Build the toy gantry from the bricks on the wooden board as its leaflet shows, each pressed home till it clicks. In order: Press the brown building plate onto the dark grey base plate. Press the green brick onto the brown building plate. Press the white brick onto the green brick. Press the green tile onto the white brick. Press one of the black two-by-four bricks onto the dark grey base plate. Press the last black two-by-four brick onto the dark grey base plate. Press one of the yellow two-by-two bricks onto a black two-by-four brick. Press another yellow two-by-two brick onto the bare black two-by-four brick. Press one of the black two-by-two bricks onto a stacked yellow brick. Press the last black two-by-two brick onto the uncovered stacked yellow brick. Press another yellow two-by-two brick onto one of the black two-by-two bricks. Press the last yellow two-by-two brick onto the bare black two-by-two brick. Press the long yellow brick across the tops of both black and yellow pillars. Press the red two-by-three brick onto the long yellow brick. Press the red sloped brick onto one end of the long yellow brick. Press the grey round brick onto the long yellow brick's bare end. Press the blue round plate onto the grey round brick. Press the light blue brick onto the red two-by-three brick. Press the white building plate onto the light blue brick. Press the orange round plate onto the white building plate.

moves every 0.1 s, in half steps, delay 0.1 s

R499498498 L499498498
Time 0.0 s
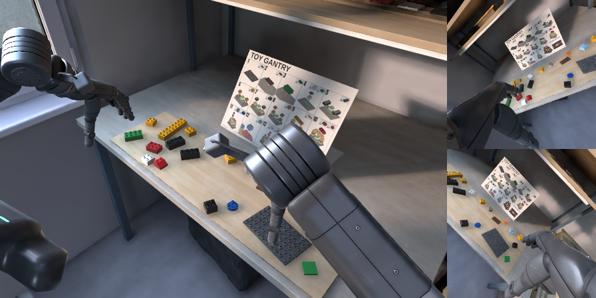C539 R529607338500600500551500586096t515488623i521606624m504606625r487607622l472604602e559591259 L439602393500600500449500414096t515512623i521394624m504394625r487393622l472396602e356591372

hold
R499500498 L499500498
Re501494496 Le497494497
R499500498e500488494 Le492488496
Re499484492
Re499484492 Le492484494
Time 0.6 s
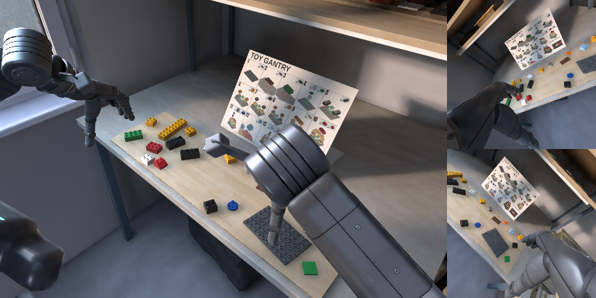C539 R529607338500600500551500586096t515488623i521606624m504606625r487607622l472604602e559588257 L439602393500600500449500414096t515512623i521394624m504394625r487393622l472396602e355589371

Re499484490 L500504500e492480494
R500500500e498478488 Le489476491
Re498478488 L499500498e489476493
Re501478489 Le489476493
